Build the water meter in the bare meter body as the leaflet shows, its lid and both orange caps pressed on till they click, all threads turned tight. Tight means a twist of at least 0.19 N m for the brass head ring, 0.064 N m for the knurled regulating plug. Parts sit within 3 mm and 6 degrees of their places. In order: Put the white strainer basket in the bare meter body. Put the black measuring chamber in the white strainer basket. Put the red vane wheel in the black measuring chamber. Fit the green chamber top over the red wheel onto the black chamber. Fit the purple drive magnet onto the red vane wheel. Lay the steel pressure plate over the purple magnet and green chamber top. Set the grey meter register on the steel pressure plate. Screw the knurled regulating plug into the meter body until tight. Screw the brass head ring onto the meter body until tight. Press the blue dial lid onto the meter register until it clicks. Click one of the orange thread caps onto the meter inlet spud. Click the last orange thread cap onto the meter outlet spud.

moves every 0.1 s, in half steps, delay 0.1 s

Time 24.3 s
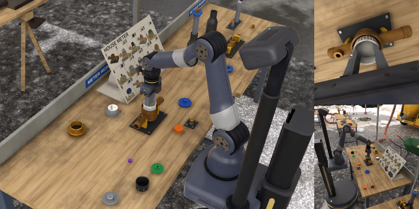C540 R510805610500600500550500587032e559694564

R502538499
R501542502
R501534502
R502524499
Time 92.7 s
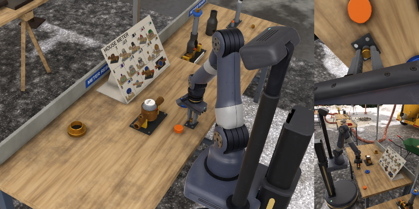C540 R560825608501600500428501570019e575692570

hold
R500476500
R499448498
R492422496500494500500
R482412494500488500500
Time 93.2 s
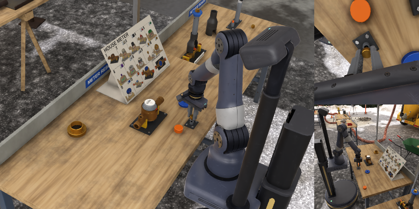C540 R560818608501600500428501570019e577690564

R467426491500476500500
R454454488500466500500
R447472489498464501500
R447480489498464501500
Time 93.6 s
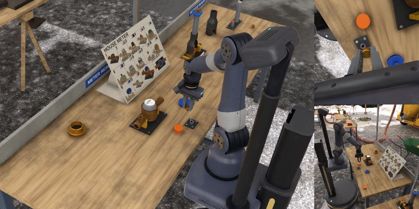C540 R552804606501600500416501554019e581687552

R449482488500462500500
R447482486500462500500
R447482486500462500500
R449484488498464501500
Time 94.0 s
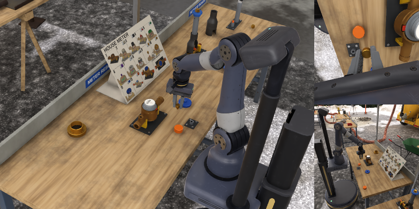C540 R540800603501600500404501527019e578687550

R449482488498464501500
R446480487500462500500
R447484486500462500500
R449486488498462501500
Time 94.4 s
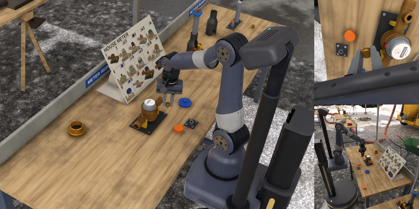C540 R528796600501600500400501499019e575687550

R449488488498464501500
R449490488501464502500
R449496488501462502500
R449500488500462500500
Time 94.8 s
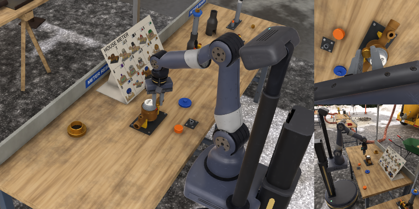C540 R517794597501600501404501471019e571688551

R446502487500462500500
R449506488500464500500
R454516488498466501500
R458528490498470501500
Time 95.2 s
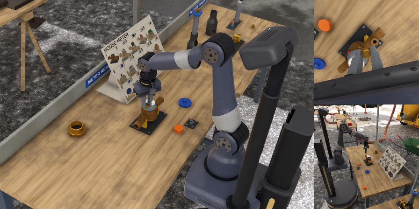C540 R505795595501600500416501445019e564690553

R475536495501482502500
R490538498
R500522500
R503508500500500500500
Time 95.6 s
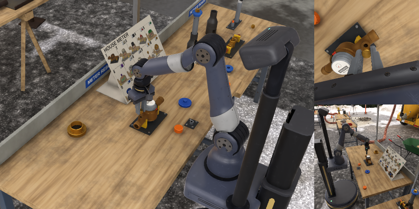C540 R500803593501600501423501436019e558693556

hold
hold
R503506500498500501500
R506512501497500503500
R504514499
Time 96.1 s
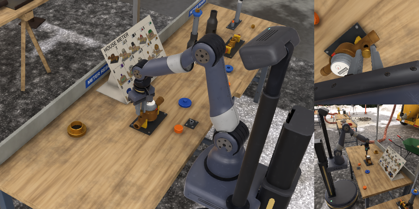C540 R501804594500600500423500436019e557693557

R502512499
R502512499
R503510500
R503506500
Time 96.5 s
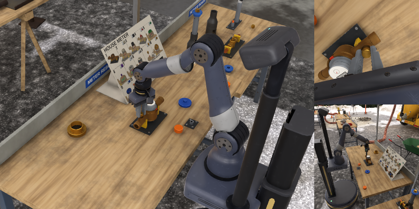C540 R501807593499600499423499436019e556694558

hold
R501500502
hold
R501500502500504500500
R501500502500522500500
R501500502500546500500
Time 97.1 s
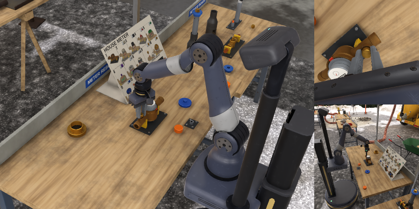C540 R501808593500600499423499437019e555694558

R501500502500576500500
R501500502500600500500
R501500502499608498500
R501500502497610500500
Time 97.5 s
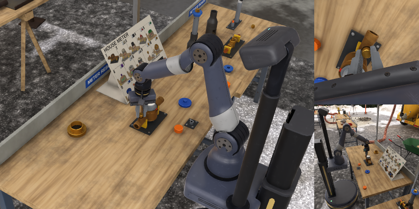C540 R501808593500600500401500484019e555694558

R501500502498612501500
R501500502500612500500
R503500500500612500500
R503500500500608500500
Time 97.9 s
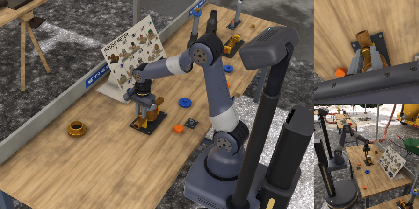C540 R501808593500600500422500563019e555694558

R503500500499608498500
R503500500499608498500
R503500500500612500500
R503500500498610501500
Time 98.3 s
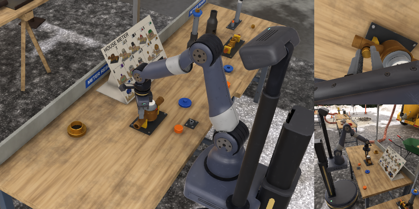C540 R501808593500600500493500600019e555694558

R503500500497608500500
R503500500497608500500
R503500500498610501500
R503498500498608501500
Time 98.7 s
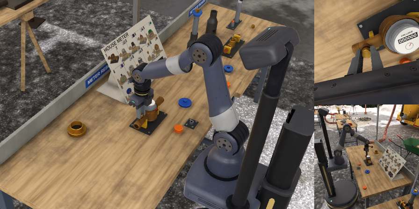C540 R501808594500600500569500572019e555694558

R503498500498608501500
R503498500498610501500
R503498500498610501500
R502498499498608501500
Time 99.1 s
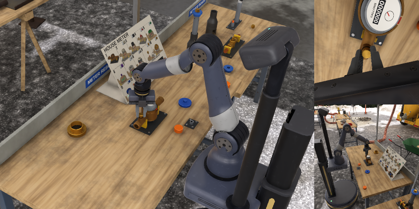C540 R501808594501600500600499498019e555694558

R502498499498610501500
R502498499498608501500
R502498499498608501500
R502498499498608501500
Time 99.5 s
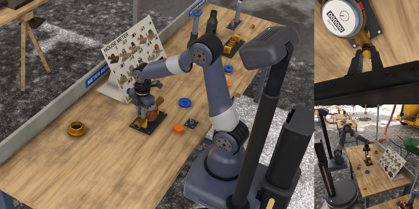C540 R501808594500600500566499425019e555694558

R502498499498610501500
R500498500498604501500
R501498502498586501500
R501498502498562501500
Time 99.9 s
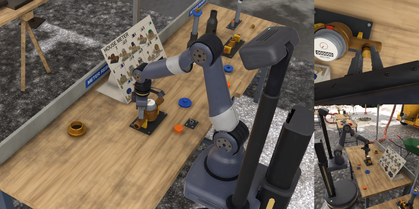C540 R501808593500600500490500400019e555694558

R501498502498534501500
hold
hold
R501498502500500500510
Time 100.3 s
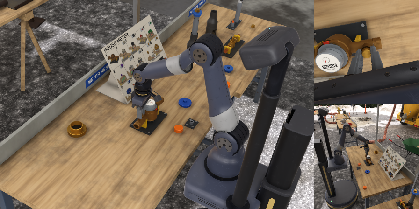C540 R501808593500600500462500407019e555694558

hold
hold
R502500499
R502500499498496501500
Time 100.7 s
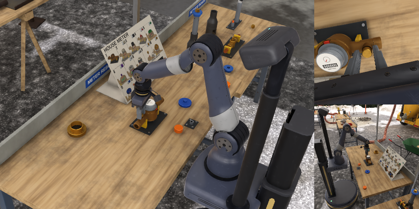C540 R501808594500600500462500408029e555694558

R502500499498472501500
R503498500500444500500
R503498500502418499500
R500498500500400500500
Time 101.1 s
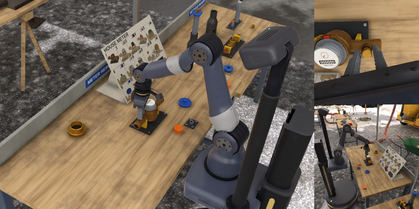C540 R501808594500600499482499402029e555694558

R500500500500394500500
R503500500501392502500
R502498499500392500500
R502498499500390500500
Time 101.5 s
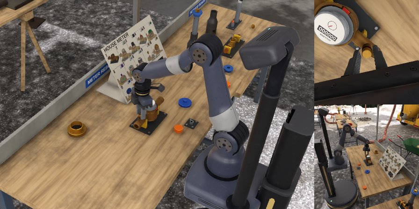C540 R501808594500600499557499418029e555694558

R500500500500390500500
R503500500500390500500
R503498500500392500500
R503498500501390502500
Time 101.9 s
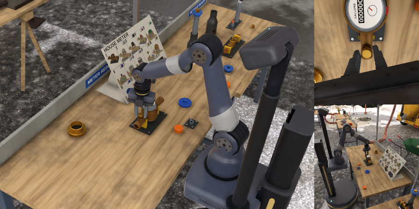C540 R501808593501600499599499487029e555694558

R500498500501390502500
R500498500500390500500
R500500500500390500500
R503500500500392500500
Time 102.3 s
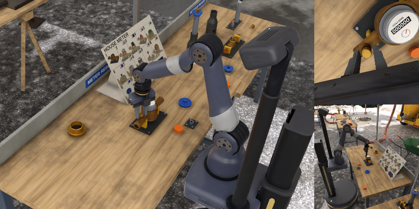C540 R501808594500600500576500565029e555694558

R503498500500392500500
R501498502500390500500
R500500500501392502500
R502500499501390502500
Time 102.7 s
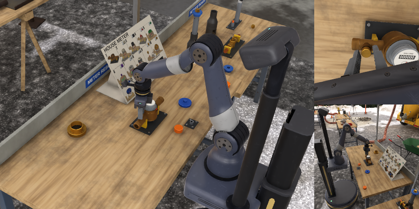C540 R501808594500600499504501600029e555694558

R502498499500390500500
R501498502500390500500
R501498502501392502500
R503498500501390502500
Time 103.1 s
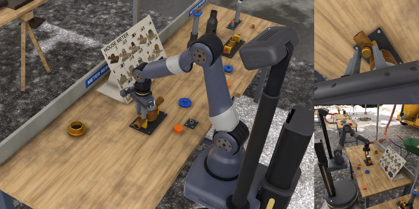C540 R501808594500600499429501571029e555694558

R502500499503390500500
R502500499503392500500
R502498499500392500500
R501498502500394500500
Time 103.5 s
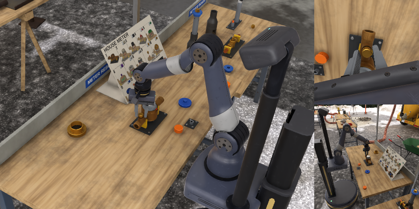C540 R501808593500600500400500495029e556694558

R501500502500408500500
R502500499500430500500
R502498499500462500500
hold
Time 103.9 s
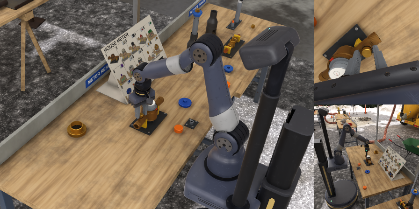C540 R501808594500600499425500434029e555694558

hold
hold
R501500502500500500471
hold
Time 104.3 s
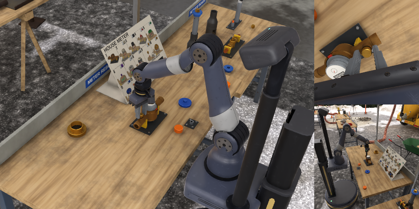C540 R501808593500600499429500429029e555694558

hold
hold
R503500500500514500500
R503500500500540500500
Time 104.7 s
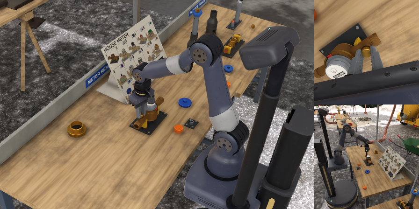C540 R501808594500600499429500429019e555694558

R503500500500570500500
R503500500500592500500
R503500500500604500500
R503500500500608500500
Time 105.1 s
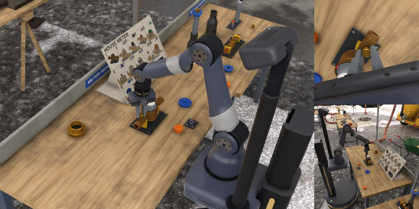C540 R501808594500600499404500471019e555694558

R503500500500612500500
R503500500500610500500
R503500500498608501500
R503500500498608501500
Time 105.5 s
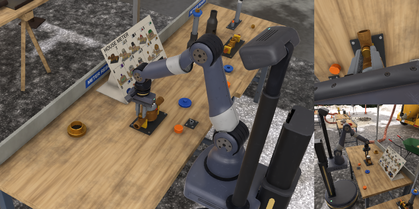C540 R501808594500600500414500551019e555694558

R503500500500608500500
R503500500499610498500
R501500502497610500500
R501500502500608500500
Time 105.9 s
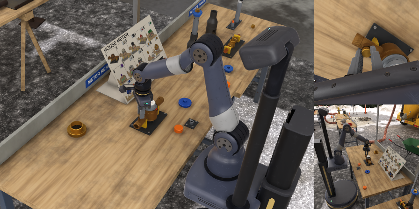C540 R501808594500600500479500598019e555694558

R501500502500610500500
R501500502498610501500
R501500502500610500500
R501500502498610501500
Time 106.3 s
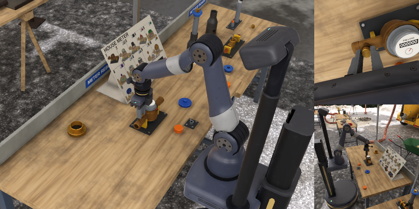C540 R501808593500600500558500582019e555694558

R501500502498608501500
R501500502499608498500
R501500502500608500500
R503500500500610500500
